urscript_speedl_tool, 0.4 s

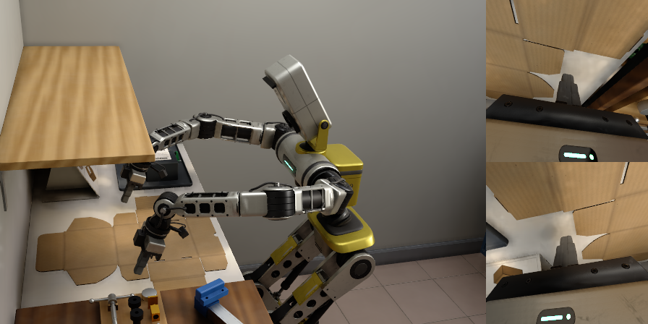R -335 932 1632, -35 93 -9, 27 1 -96, 0. L -224 932 1249, -35 93 -10, 28 0 -96, 0. Base. Camera 1779, 3 43 90, 100 -7 0

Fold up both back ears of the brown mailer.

speedl(in_tool([-0.005, -0.001, 0.023, 0.00, 0.00, 0.00]), a=5) # right
rq_move(255) # right
speedl(in_tool([-0.006, -0.001, 0.024, 0.00, 0.00, 0.00]), a=5) # left
rq_move(255) # left
set_base([0.000, 0.000, 0.000])
